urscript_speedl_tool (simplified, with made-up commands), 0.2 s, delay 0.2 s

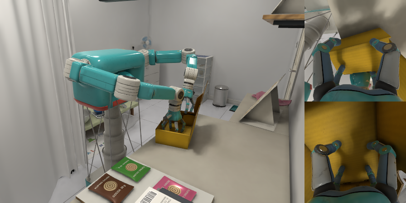R 124 512 937, 1 100 0, -19 0 98, 83, tips 0 -50 123, 44 0 122, 0 46 123, -50 0 123. L 183 432 1042, -19 95 -24, 97 22 9, 86, tips 0 51 123, 51 0 123, 0 -48 119, -67 0 119. Base. Camera 1327, 1 34 94, 100 -2 0

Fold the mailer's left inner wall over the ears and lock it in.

right: speedl(in_tool([0.000, 0.000, 0.000, 0.00, 0.00, 0.00]), a=5)
right: rq_move(70)
right: set_thumb([0.000, 0.000, 0.000])
right: set_index([0.000, 0.000, 0.000])
right: set_middle([0.000, -0.026, 0.002])
right: set_ring([0.000, 0.000, 0.000])
left: speedl(in_tool([0.000, 0.000, 0.000, 0.00, 0.00, 0.00]), a=5)
left: rq_move(37)
left: set_thumb([0.000, 0.000, 0.000])
left: set_index([0.000, 0.000, 0.000])
left: set_middle([0.000, 0.034, 0.012])
left: set_ring([0.007, 0.000, 0.000])
set_base([0.000, 0.000, 0.00])
